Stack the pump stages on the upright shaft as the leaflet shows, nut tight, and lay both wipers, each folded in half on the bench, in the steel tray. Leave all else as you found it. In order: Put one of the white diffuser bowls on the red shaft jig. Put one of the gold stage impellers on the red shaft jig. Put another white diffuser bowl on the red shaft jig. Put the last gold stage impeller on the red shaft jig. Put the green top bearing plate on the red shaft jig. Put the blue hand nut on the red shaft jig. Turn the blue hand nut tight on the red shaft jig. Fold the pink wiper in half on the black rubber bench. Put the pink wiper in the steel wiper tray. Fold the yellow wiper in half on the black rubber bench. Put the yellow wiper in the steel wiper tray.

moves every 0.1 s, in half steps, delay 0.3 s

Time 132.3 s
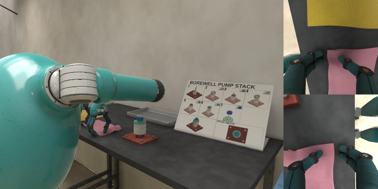C509 R448586490501600501424501434040t500471645i512528646m488528646e512528451 L414585529500600501575499566039t500528645i512472646m488472646e345512553

R505506504t500511500i500489500m500489500 L503506503t500490501i500512500m500512500
R510504508499498502500t500512500i500489500m500488500 L508502507497498501500
R511504510t500507500i500487500m500487500 L508504507t500489500i500512500m500512500
R508504507t500504499i500498499m500497499 L506504506t500493498i500505499m500505499
R505504504498500499500t500517494i500489496m500488496 L503504503t500480491i500515494m500515494
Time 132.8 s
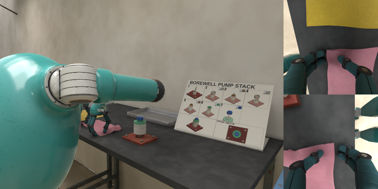C509 R449586491500600501425501434028t500477646i512522647m488521647e513528451 L416584530501600501575499566025t500522646i512480647m488480647e346512553

R503504503t500528487i500480491m500479491 L503504503499502502500t500470484i500524489m500523489
R501502503t500531483i500476489m500476489 L503502505t500474485i500522490m500521490
R503500503t500521488i500482492m500482492 Lt500483491i500515493m500515493
R504500501500502500500t500516492i500486495m500486494 Lt500486493i500513495m500513495
